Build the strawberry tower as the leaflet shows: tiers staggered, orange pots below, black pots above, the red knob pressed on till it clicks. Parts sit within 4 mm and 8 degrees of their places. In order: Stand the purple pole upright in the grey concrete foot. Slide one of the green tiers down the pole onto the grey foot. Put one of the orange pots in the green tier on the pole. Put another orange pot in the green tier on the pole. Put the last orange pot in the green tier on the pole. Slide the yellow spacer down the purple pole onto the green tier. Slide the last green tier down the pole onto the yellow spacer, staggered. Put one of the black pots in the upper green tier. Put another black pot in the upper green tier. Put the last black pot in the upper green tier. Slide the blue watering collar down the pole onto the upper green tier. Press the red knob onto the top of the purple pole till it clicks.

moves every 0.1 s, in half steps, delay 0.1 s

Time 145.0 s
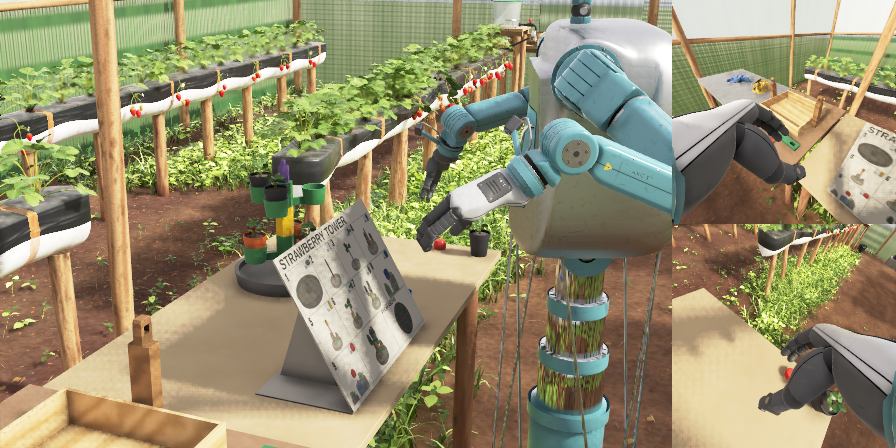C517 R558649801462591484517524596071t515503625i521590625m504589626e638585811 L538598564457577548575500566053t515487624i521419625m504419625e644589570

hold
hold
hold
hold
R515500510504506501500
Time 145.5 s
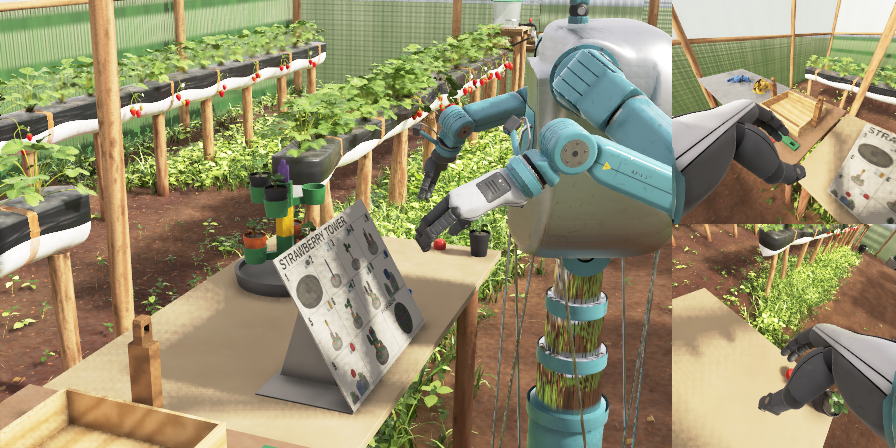C517 R557649801462591484517524596071t515503625i521590625m504589626e637585811 L538598564457577548575500566053t515487624i521419625m504419625e644589570

R536500522507514504500
R557500531510522503500
R571500533515528504500e557498484
R583500524516530506500e582532456
R592502514516532506500e597554429
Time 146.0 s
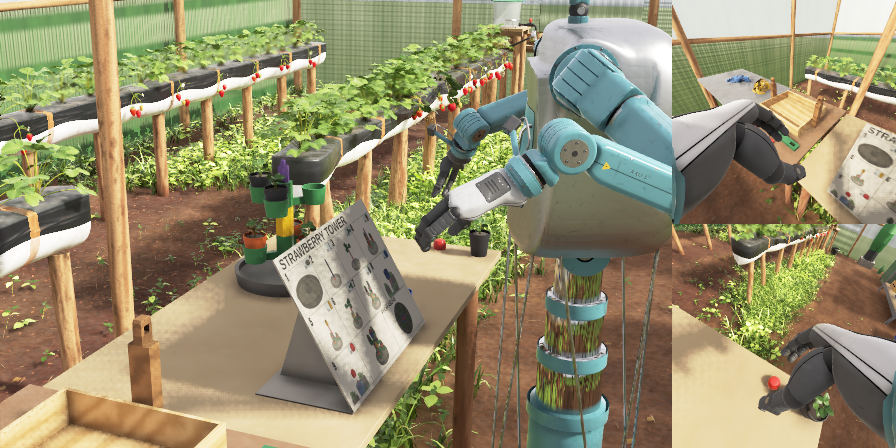C517 R570649809458591499533516593071t515503625i521590625m504589626e645582810 L538598564457577548575500566053t515487624i521419625m504419625e644589570

R592506495516532506500e592564410
R589512477517532504500e582568391
R580524459517532504500e567572374
R569536448516532506500e549570362
R556544445516532506500e532562360
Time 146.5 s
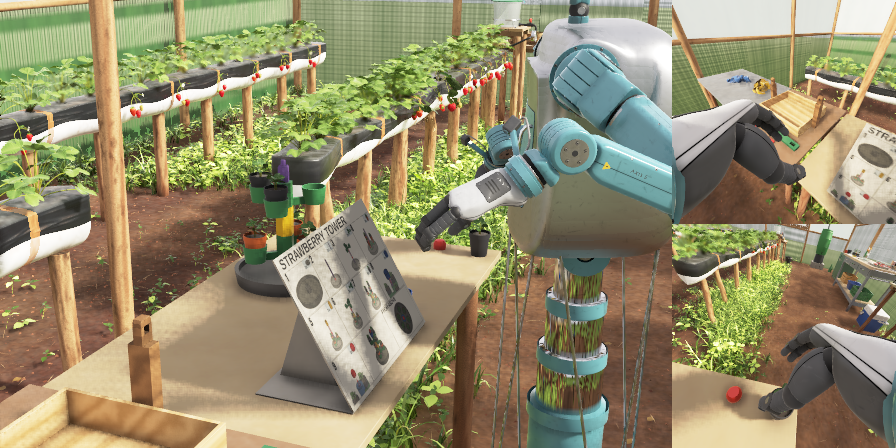C517 R594652805457587525559505581071t515503625i521590625m504589626e669598785 L538598564457577548575500566053t515487624i521419625m504419625e644589570

R544542446515528504500e517548369
R530532457510520503500e507530397
R518522471507512504500e501514439
R507512485504506501500
hold
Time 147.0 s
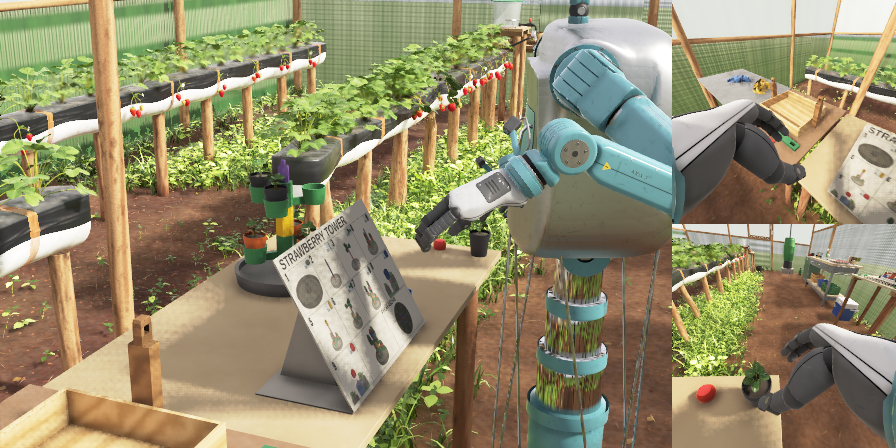C517 R603661794461582542573500568071t515503625i521590625m504589626e674608756 L538598564457577548575500566053t515487624i521419625m504419625e644589570

hold
hold
hold
R492516509e492510488
R486532517
R481542523
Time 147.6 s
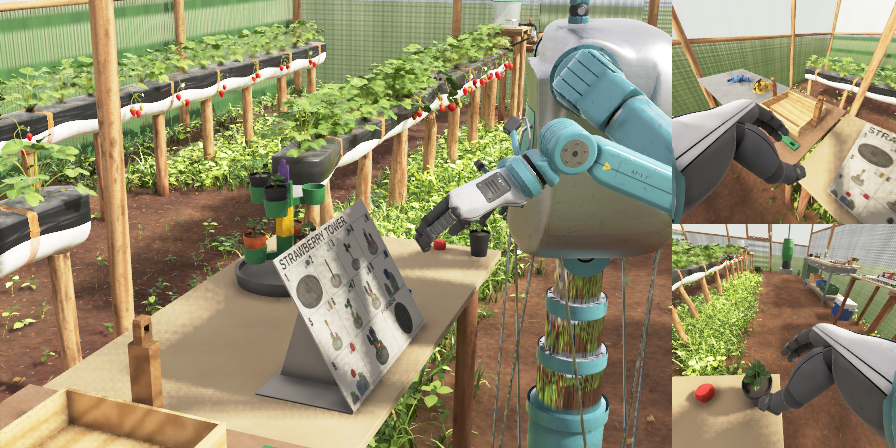C517 R602664796461582542573500568071t515503625i521590625m504589626e672611753 L538598564457577548575500566053t515487624i521419625m504419625e644589570

R480544525
R479542522
R482536519
R487530515e480514496
R490524512
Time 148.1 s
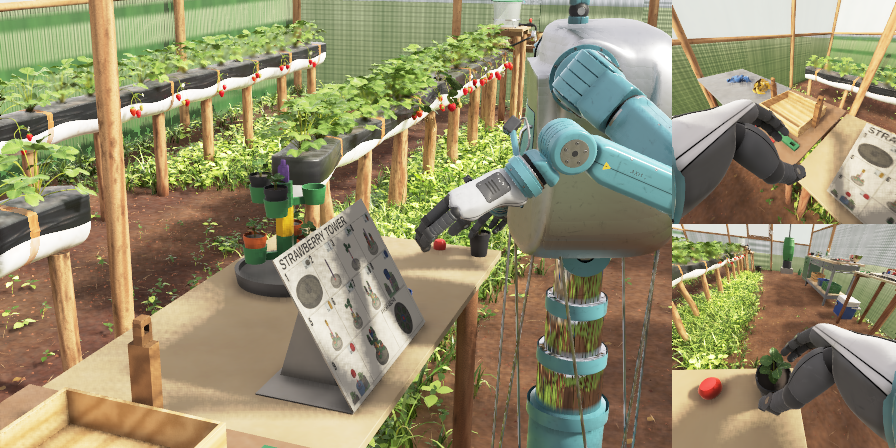C517 R597675801461582542573500568071t515503625i521590625m504589626e665615754 L538598564457577548575500566053t515487624i521419625m504419625e644589570

R493514505499500502500
hold
R500500500
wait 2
Rt500504500i500494500m500495500
hold
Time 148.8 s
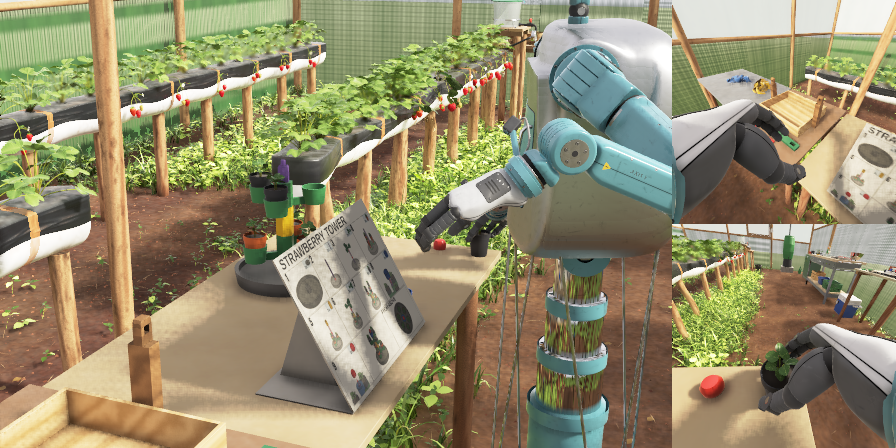C517 R596676802461582542573500568071t515504625i521589625m504589626e664616754 L538598564457577548575500566053t515487624i521419625m504419625e644589570

Rt500504500i500494500m500495500
Rt500504500i500495500m500495500
Rt500504500i500495500m500495500
Rt500504500i500495500m500495500
Rt500504500i500495500m500494500
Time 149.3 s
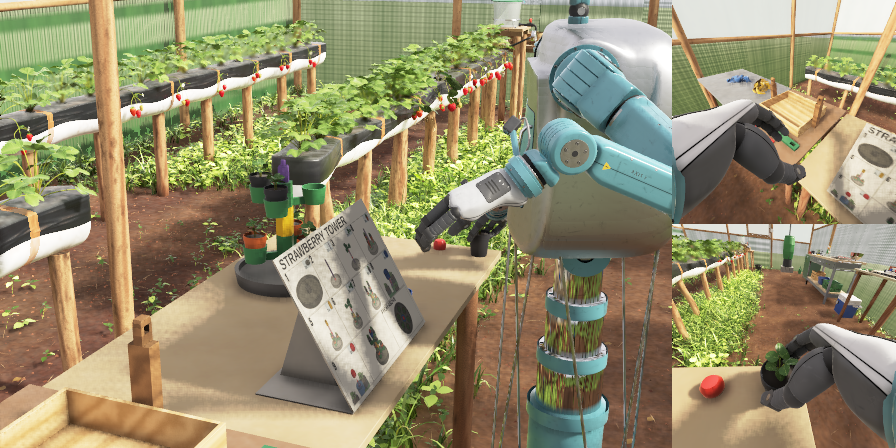C517 R596676802461582542573500568055t516510625i521580625m504581626e664616754 L538598564457577548575500566053t515487624i521419625m504419625e644589570

Rt500504500i500495500m500494500
Rt500499500i500501500m500494500
Rt500501500i500499500m500499500
Rt500506500i500497500m500499499
Rt500511499i500494499m500498499
Rt500512499i500493499m500497499
hold
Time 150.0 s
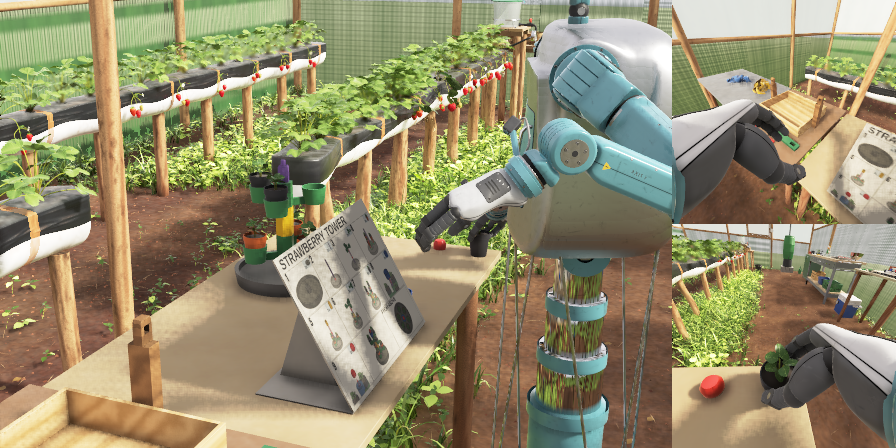C517 R596676802461582542573500568050t515512625i521577625m504576626e664616754 L538598564457577548575500566053t515487624i521419625m504419625e644589570

R500486500t500511499i500492499m500495499
R500464500
R493438499500496500500t501511499
R477418499500488500500e511488522
R453418500500480500500e494496536
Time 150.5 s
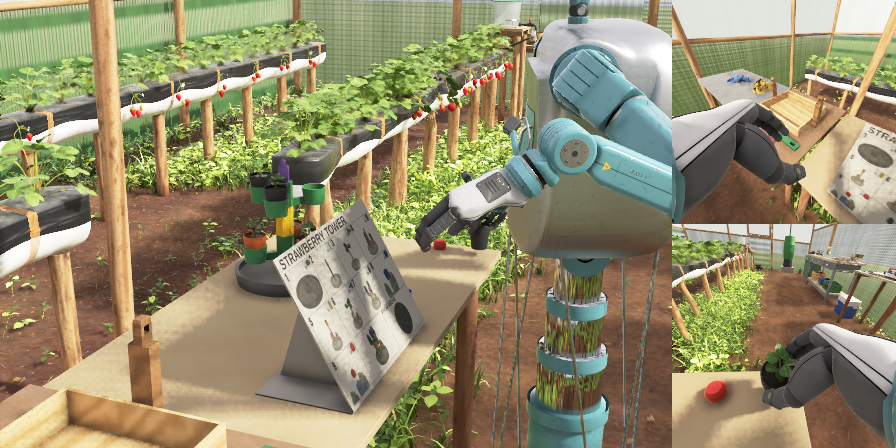C517 R595669802460582541573501569049t515512624i521577625m504575626e665615754 L538598564457577548575500566053t515487624i521419625m504419625e644589570

R425434500500474500500e469510541
R405448499500470500500e450518542
R400452498500468500500e443518544
R402454497502468501500e439516543
R402454497502468501500e435512542
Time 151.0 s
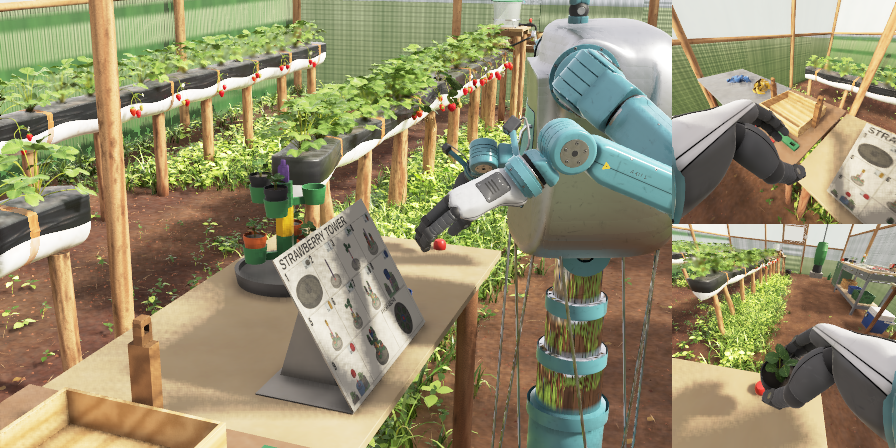C517 R572651801451582529552500586049t515512624i521576625m504575626e653618767 L538598564457577548575500566053t515487624i521419625m504419625e644589570

R401452494500468500500e431508539
R401452488500468500500e428506537
R403454483500468500500e427504533
R404454478499468502500e426502527
R405452474499468502500e424500523
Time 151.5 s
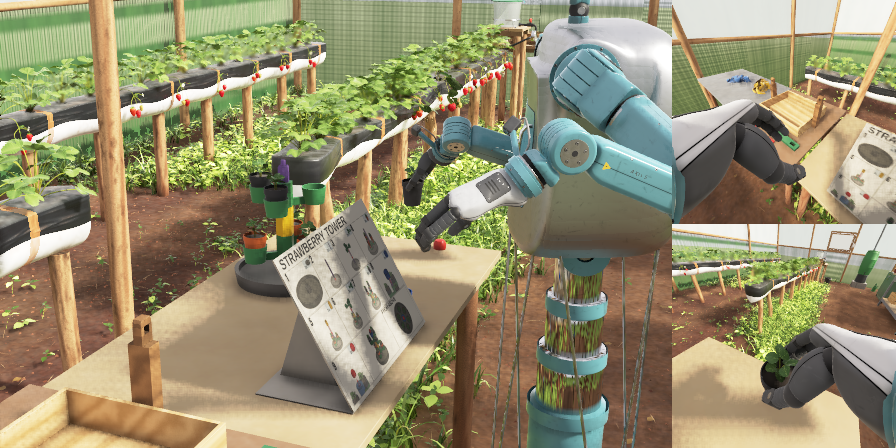C517 R548639798445582516527500596049t515512624i521576625m504575626e637620775 L538598564457577548575500566053t515487624i521419625m504419625e644589570

R407452468500468500500e421496518
R408452464500468500500e422492513
R411452461499468502500e423490509
R412454456499468502500e424488505
R413454455500468500500t502512499i499493499
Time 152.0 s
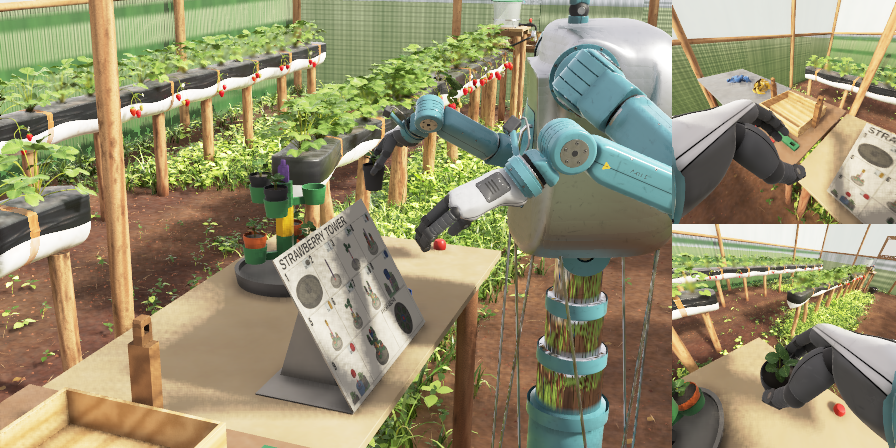C517 R523627789443582499498500600049t515512624i521576625m504575626e615618779 L538598564457577548575500566053t515487624i521419625m504419625e644589570

R415454456500468500500
R419456457499470502500
R432464463499476502500
R452474473499482502500
R473484486500488500500
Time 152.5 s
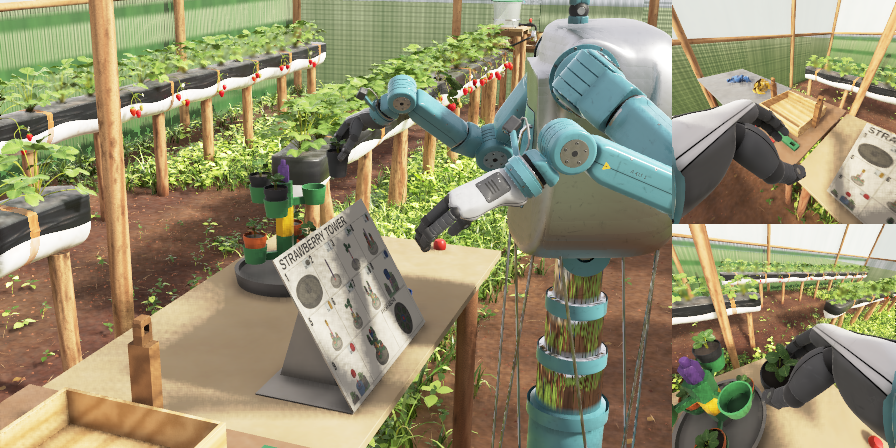C517 R500615776446582482469501595049t516512625i521577625m504575626e594612778 L538598564457577548575500566053t515487624i521419625m504419625e644589570

R489492494
hold
hold
hold
hold
R485504487500500503500
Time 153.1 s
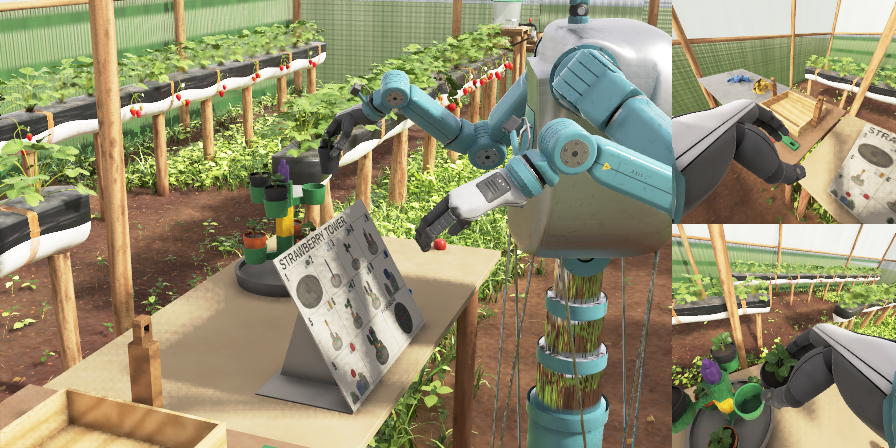C517 R498613774447582480466501594049t516512625i521577625m504575626e592612777 L538598564457577548575500566053t515487624i521419625m504419625e644589570

R466510472
R460518464e471496476
R461524465e477496478
R474536478500500503500
R486548489t500512499m501496499
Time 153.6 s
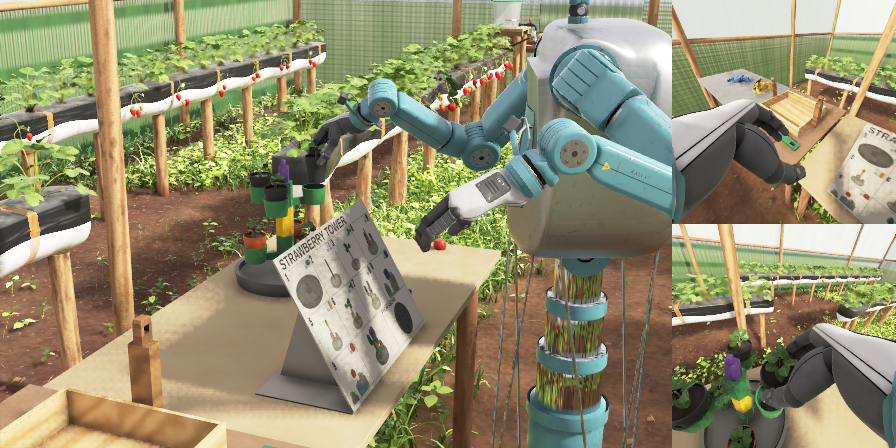C517 R489618767446582480466500594049t516512625i521577625m504575626e587611773 L538598564457577548575500566053t515487624i521419625m504419625e644589570

R495548496
R500538500
R502526501
R500520500
R500510500
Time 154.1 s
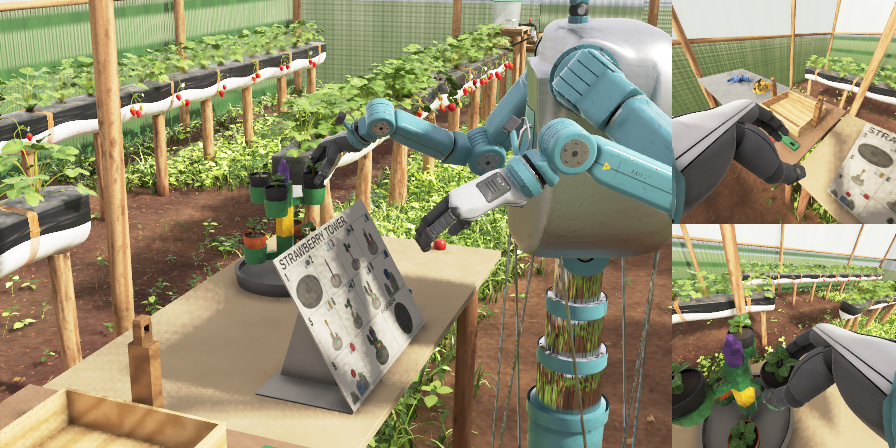C517 R488628766445581480466499594049t516512625i521577625m504575626e590614770 L538598564457577548575500566053t515487624i521419625m504419625e644589570

hold
hold
R500500500
Rt500506500i500496500m500498500
R500500500499500502500t499500500i500499500m500499500
Rt500499500i500501500m500501500
